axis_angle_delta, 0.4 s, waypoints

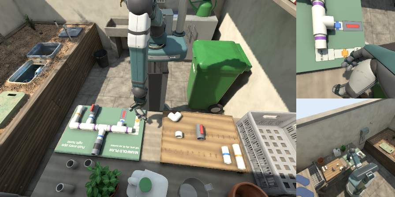R 467 -91 990, 48 36 -80, -64 -47 -60, 46, tips 15 16 124, 24 77 125, 6 78 125. Base. Camera 877 -55 1732, -61 0 -79, 2 100 -2

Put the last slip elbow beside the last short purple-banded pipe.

position: -1.2 5.9 1.5; rotation: 0.00 0.00 1.00 40.7; gripper: 4.7; thumb: 0.0 0.0 0.0; index: 0.0 0.0 0.0; middle: 0.0 0.0 0.0
base: 0.0 0.0 0.0
